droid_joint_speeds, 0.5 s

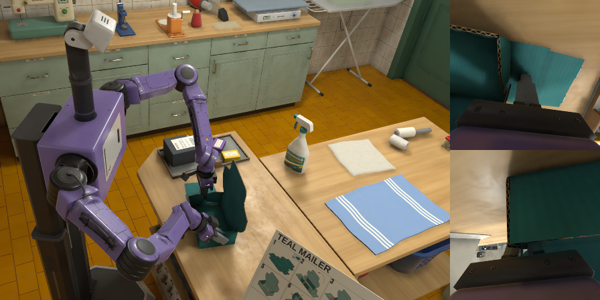R joints 75 38 71 111 -145 -66 102, 528 -63 889, 68 21 -70, -33 94 -4, 15. L joints 99 41 52 110 -77 -67 106, 431 165 865, 0 0 -100, -31 95 0, 0. Torso joints 824. Base. Camera 496 -1104 2111, 0 79 -62, 99 7 9

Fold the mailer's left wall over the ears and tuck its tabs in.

[-0.03, -0.01, -0.01, -0.03, -0.05, 0.02, 0.02, 0.88, 0.00, 0.00, 0.00, 0.00, 0.00, 0.00, 0.00, 1.00, 0.000, 0.000, 0.000, 0.000]
